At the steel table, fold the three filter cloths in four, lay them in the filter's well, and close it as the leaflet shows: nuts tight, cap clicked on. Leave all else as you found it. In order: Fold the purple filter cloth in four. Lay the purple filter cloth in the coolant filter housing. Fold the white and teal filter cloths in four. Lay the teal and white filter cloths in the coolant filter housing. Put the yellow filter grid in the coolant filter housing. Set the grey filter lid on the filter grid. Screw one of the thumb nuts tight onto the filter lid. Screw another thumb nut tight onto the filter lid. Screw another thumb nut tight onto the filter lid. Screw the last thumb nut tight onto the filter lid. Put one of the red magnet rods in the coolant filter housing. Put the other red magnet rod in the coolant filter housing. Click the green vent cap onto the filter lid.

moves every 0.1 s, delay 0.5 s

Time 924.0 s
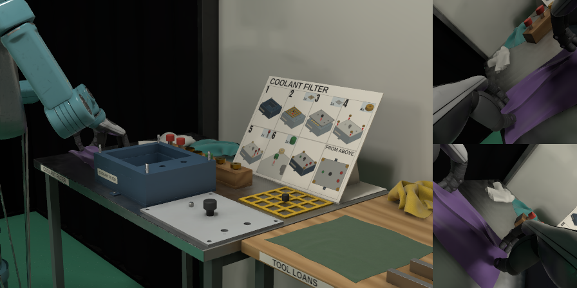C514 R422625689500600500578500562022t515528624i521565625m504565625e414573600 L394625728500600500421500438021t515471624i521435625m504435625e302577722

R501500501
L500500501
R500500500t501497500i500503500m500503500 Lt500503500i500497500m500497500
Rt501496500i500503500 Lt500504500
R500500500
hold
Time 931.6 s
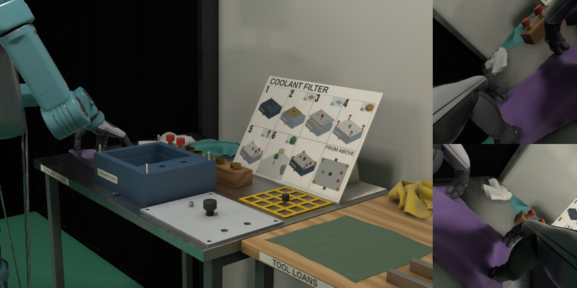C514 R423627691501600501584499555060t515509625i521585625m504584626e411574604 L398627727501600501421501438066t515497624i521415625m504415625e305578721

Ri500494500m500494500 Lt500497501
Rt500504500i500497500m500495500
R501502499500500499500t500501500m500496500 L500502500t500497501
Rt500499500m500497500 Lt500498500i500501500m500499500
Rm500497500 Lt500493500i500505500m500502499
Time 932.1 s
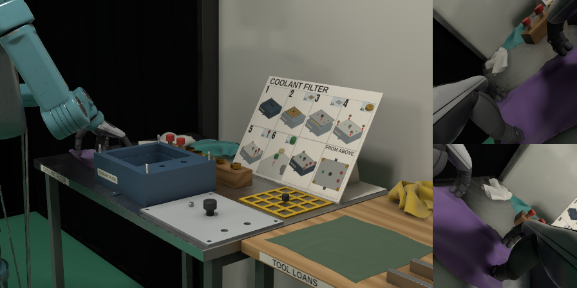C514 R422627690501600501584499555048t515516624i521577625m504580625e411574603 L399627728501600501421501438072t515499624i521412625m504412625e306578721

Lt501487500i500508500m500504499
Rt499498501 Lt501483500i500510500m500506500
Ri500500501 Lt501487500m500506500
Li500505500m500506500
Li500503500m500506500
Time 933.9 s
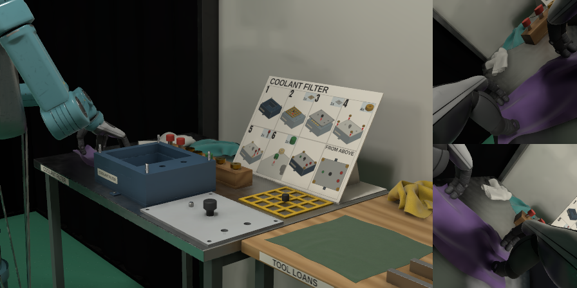C514 R422627690502600501584498555036t516521624i521572625m504571625e411574603 L399627728501600501421501438043t516483624i521426625m504424625e306578721

R503463493499494501500 L496463504t500511500
R502475495 L497475503m500493500
L499490501
R500499500
hold
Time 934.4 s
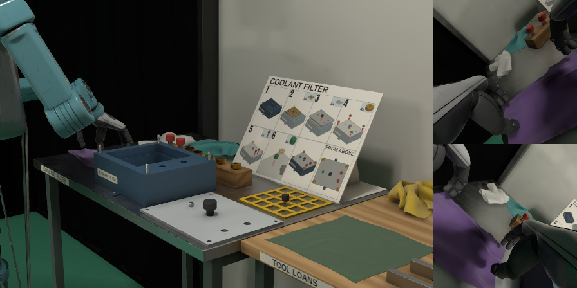C514 R423619689501600501582499557045t515516625i521577625m504577625e415572602 L398619728501600501421502438045t515484625i521423625m504423625e305577723

R500500500500499500500 L500500500t500499500i500501500m500501500
R498501503500494500500 L497495505501501499500t500495500i500503500
R495502506500488500500 L494489511501503499500t500499500i500501500e491494514
R494502508500485500500 L492486515501504499500t500497500i500502500m500501500
R494502508500484500500 L491486516500504499500t499500500
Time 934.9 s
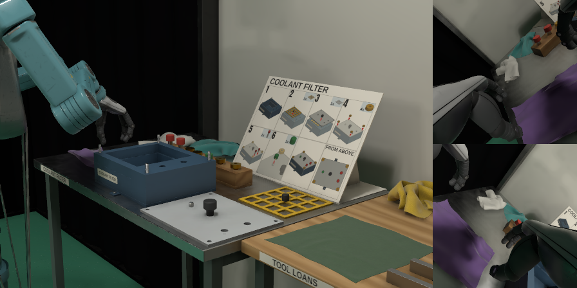C514 R424608687500600500579500562052t515513624i521580625m504581626e419570600 L397608729501600501421501438067t515495625i521412625m504412625e306576725

R494502508500483500500 L491486516500504499500t500499500
R493502508501483500500 L491486516501504498500t500493500i500505500m500503500
R493501508501484500500 L492485516501504498500t500498500i500502500m500504500
R494501508500484501500 L492486515501503499500t500496500i500503500m500502500
R494502508500483501500e511491503 L492485516501503499500t499500500m500501500
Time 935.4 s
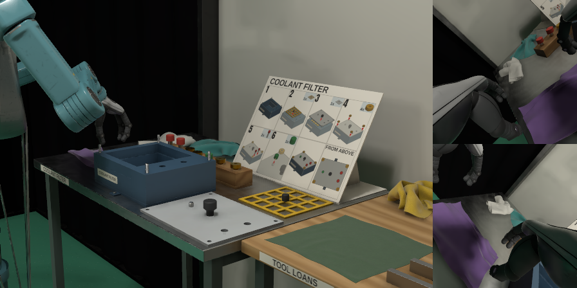C514 R422609690500600500567500574052t515513624i521580625m504581626e421569600 L394603734503600502419503442063t516492625i521414625m504413625e303574729

R494502508501484500500e511491504 L491486516501504499500t500499500
R494502508501484500500 L491485516501504499500t500494500i500505500m500502500
R493502508500484500500 L492486515501504499500t500499500i500502500m500503500
R494501508500484500500 L495490510500503499500t500496500i500503500m500502500
R494501509500483500500 Lt500502500i500499500m500502500
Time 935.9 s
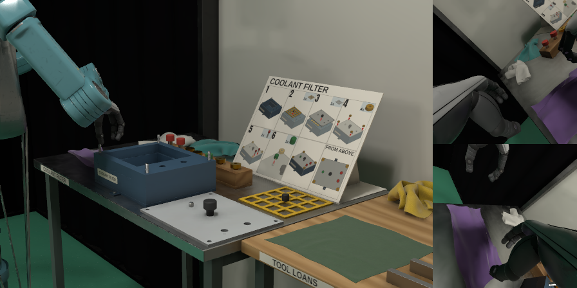C514 R418609694500600500541500591052t515513624i521580625m504581626e425565600 L390596742505600503415506447056t515488625i521418625m504416625e297570737

R494502508501483500500
R493502508501484501500
R493502508500484501500 L499501500
R494501509500484500500
R494501508500484500500
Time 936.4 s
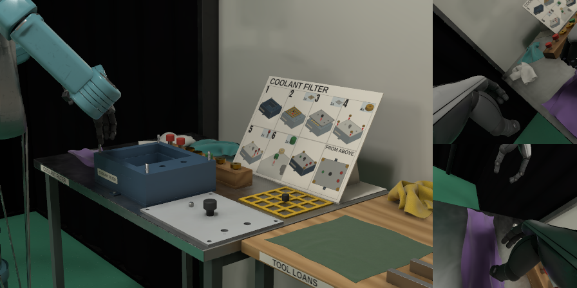C514 R415610698500600501512499599052t515513624i521580625m504581626e430561603 L386589749508600504412509453050t515485625i521421625m504418625e291564743

R494502508501484500500
R494506507501485500500
R495511506500486500500
R496514505500487500500
R496514505500487500500
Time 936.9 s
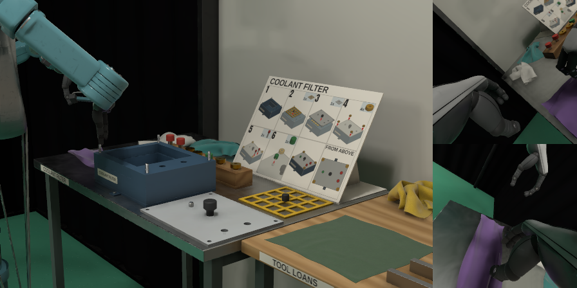C514 R411611703500600501481499598052t515513624i521580625m504581626e433557608 L386589749508600504412509453051t515486625i521420625m504419625e291564743

R496514504501487501500
R496514504501488501500
R497510503500492500500
hold
R500500500500499500500
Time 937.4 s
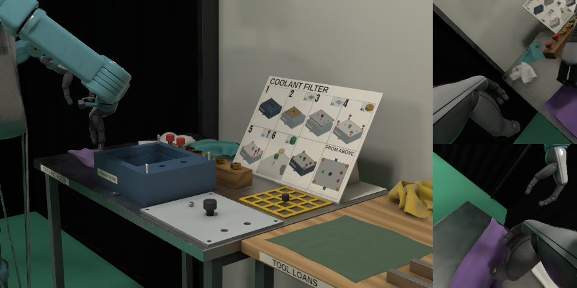C514 R409616706499600502456498590052t515513624i521580625m504581626e434554615 L386589749508600504412509453051t515486625i521420625m504419625e291564743

hold
hold
R501509500
R500517500
R499516500
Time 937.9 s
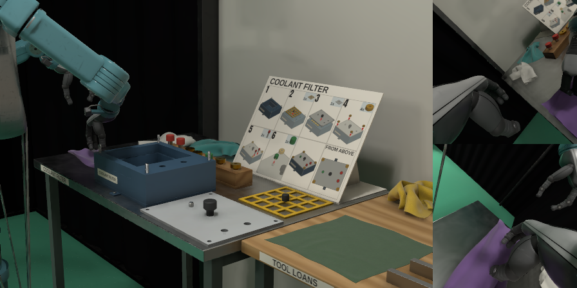C514 R407621708498600502443497582052t515513624i521580625m504581626e432555620 L386589749508600504412509453051t515486625i521420625m504419625e291564743

R500509500
R500506500
R500505500
R500504499
hold
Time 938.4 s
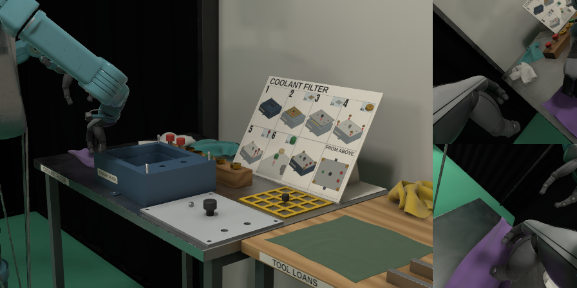C514 R407625707498600502443497582052t515513624i521580625m504581626e431556620 L386589749508600504412509453051t515486625i521420625m504419625e291564743

Rt500504500i500498500m500499500
R500504499500500500500t501511499i500494499m500496499
Rt501518498i500489499m500494499
Rt501519497i500489498m500493498
Rt501516498i500490499m500493499
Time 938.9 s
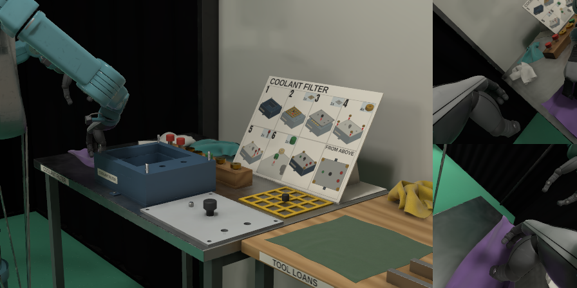C514 R407627708498600502443497582053t515513624i521580625m504581626e430557621 L386589749508600504412509453051t515486625i521420625m504419625e291564743

Rt500507499
Rt500500501i500498501m500496501
Rt500497502
Rt500496502i500501501
Rt500495501i500502500
R501503499t499493501i500504500m500501500
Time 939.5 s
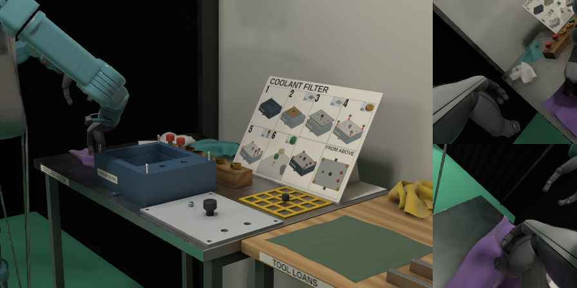C514 R407628708499600502443497582024t516531622i521568624m504573624e430557621 L386589749508600504412509453051t515486625i521420625m504419625e291564743

Rt499490502i500506501m500503501
Rt499489502
Rt499489502i500504501m500503501
Rt500489501
Rt500490501
Rt500491501
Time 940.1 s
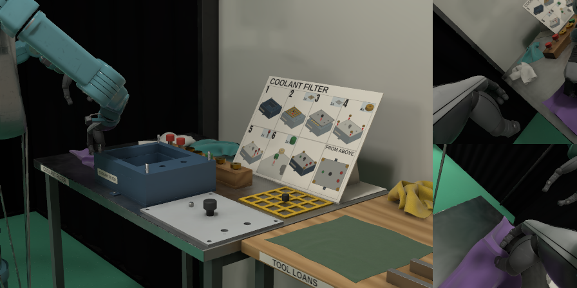C514 R407627708498600503443497582022t516532622i521567624m504570625e430557621 L386589749508600504412509453051t515486625i521420625m504419625e291564743

Rt500500501i500497500m500499500
Rt501509499i500493499m500496499
Rt501516497i500489497m500494498
Rt501518496i500489497m500494498
Rt501515497i500492498m500495499
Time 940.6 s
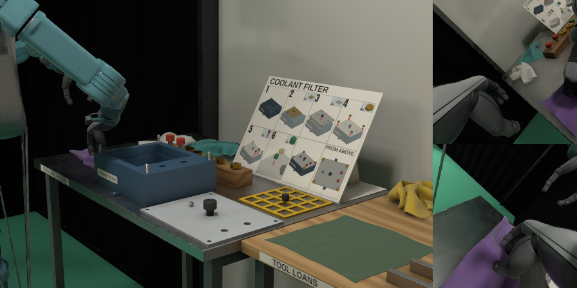C514 R407627708498600502443497582035t515523624i521572626m504573626e430557621 L386589749508600504412509453051t515486625i521420625m504419625e291564743

Rt501509498i500495499m500496499
Rt500505499m500497500
Rt500505499i500495499m500496500
Rt500506498i499494499
Rt501507498i499493499m500497500
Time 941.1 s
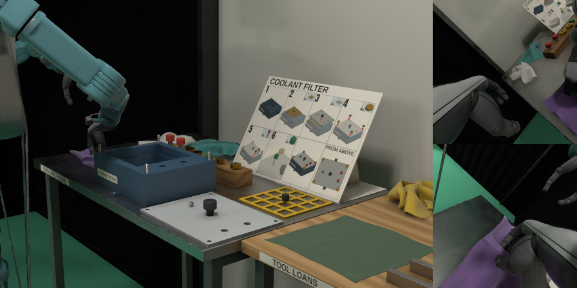C514 R407628708499600502443497582013t516536621i521561623m504567624e430557621 L386589749508600504412509453051t515486625i521420625m504419625e291564743

Rt501508497i499493498m500497499
Rt501509497i500492498
R500503499m500497500
hold
Rt501509497i500492498
Rt501510497i500491497m501498499
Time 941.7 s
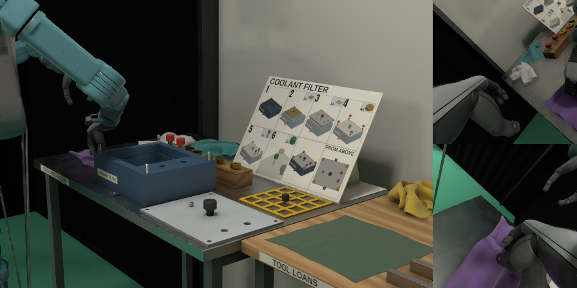C514 R407628708498600503443497582008t516538621i520560624m504561624e430557621 L386589749508600504412509453051t515486625i521420625m504419625e291564743

hold
Rt501511497
Rm500498500
hold
Ri499491498
Rm500498499
Rt503510496i499491497m500497499
Ri499492497
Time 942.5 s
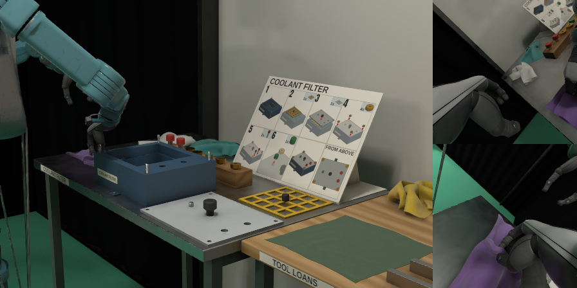C514 R407628708498600503443497582005t515539622i522559624m505558623e430557621 L386589749508600504412509453051t515486625i521420625m504419625e291564743

Rt503510496
Rt503510497i499493498
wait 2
R501502499t503511496i500492497m500496499
R501501499
Rm500495499
R500501499
hold
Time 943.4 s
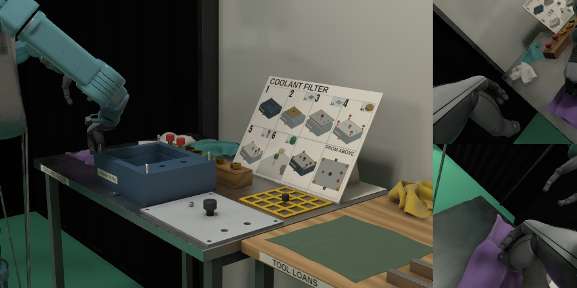C514 R407628708498600503443497582000t514541622i521556624m505558624e430557621 L386589749508600504412509453051t515486625i521420625m504419625e291564743

R500497499t503512496i499491497
R500493499
R501485499
R501479499499499499500m500495498e510488499
R500476499499498499500t503513495e511487500
R500477499i499491496e510489499
R500477499499499500500 L500500500
R501476498
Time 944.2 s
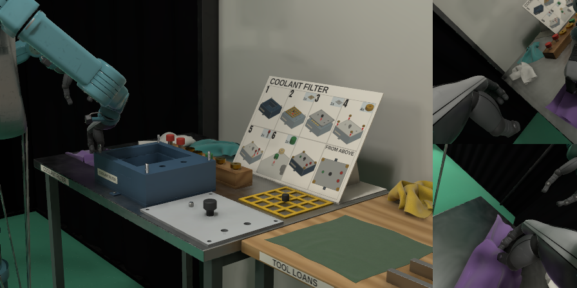C514 R407626707498600502443497582000t514541622i522555624m504557625e430557621 L386589749508600504412509453051t515486625i521420625m504419625e291564743

R502476497499499500500
R503476495499498500500
R503476495
R504475495500499500500
R503476494500499500500
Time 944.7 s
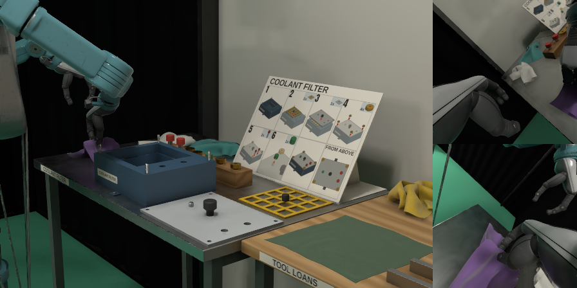C514 R407614707500600501441499581000t514541623i522555624m504557625e435551620 L386589749508600504412509453051t515486625i521420625m504419625e291564743

R503476494500499500500
R503475495500499500500
R503477495
R502486497500499500500
R500495499
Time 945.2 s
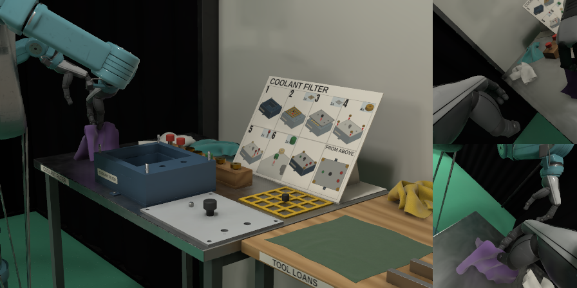C514 R409601704500600500440500580000t514541623i522555624m504557625e440546617 L386589749508600504412509453051t515486625i521420625m504419625e291564743

R500499500
hold
hold
hold
hold
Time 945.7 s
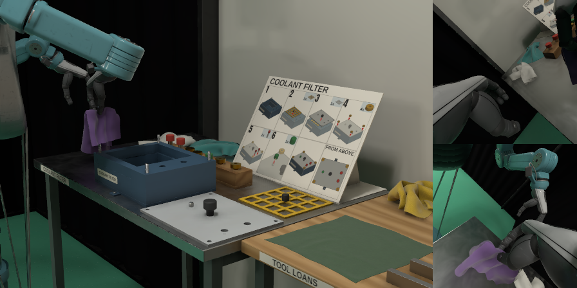C514 R410590702500600500438500579000t514541623i522555624m504557625e443541615 L386589749508600504412509453051t515486625i521420625m504419625e291564743

hold
hold
hold
hold
hold
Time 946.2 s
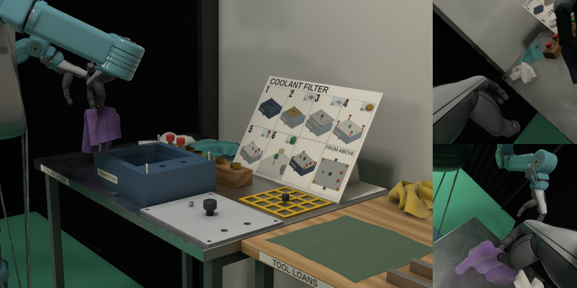C514 R410589702500600501438500579000t514541623i522555624m504557625e443541615 L386589749508600504412509453051t515486625i521420625m504419625e291564743

hold
hold
hold
hold
hold
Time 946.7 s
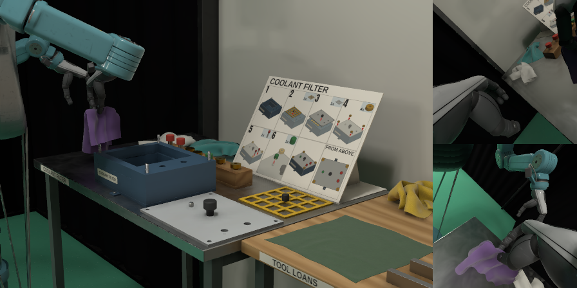C514 R410590702500600500438500579000t514541623i522555624m504557625e443541615 L386589749508600504412509453051t515486625i521420625m504419625e291564743

hold
hold
hold
R508493490
R517486480
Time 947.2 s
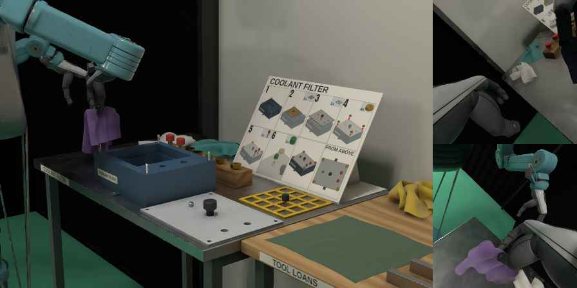C514 R410590702500600500438500579000t514541623i522555624m504557625e443541615 L386589749508600504412509453051t515486625i521420625m504419625e291564743

R521482475
R520482476
R519483477
R520484476e506485475
R523489472
